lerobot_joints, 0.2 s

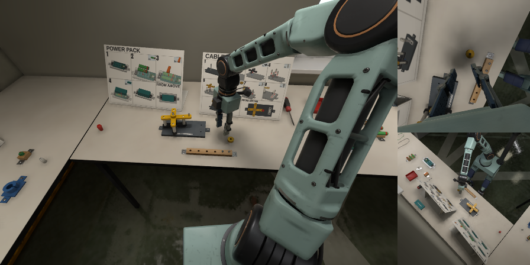R joints 37 34 48 108 -32 54 -87, 487 -7 883, -2 -2 -100, -92 -40 3, 45. Torso joints 294. Base. Camera -3 130 1427, 65 -4 -76, -6 -100 0
{"j1.pos": 37.0, "j2.pos": 34.0, "j3.pos": 47.6, "j4.pos": 108.0, "j5.pos": -32.2, "j6.pos": 53.8, "j7.pos": -87.5, "grip.pos": 33, "t1.pos": 294.1, "forward.pos": 0.0, "left.pos": 0.0, "turn_left.pos": 0.0}

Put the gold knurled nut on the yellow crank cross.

{"j1.pos": 44.2, "j2.pos": 35.4, "j3.pos": 49.8, "j4.pos": 111.5, "j5.pos": -35.1, "j6.pos": 50.2, "j7.pos": -96.5, "grip.pos": 33, "t1.pos": 294.6, "forward.pos": 0.1, "left.pos": -0.2, "turn_left.pos": 0.0}
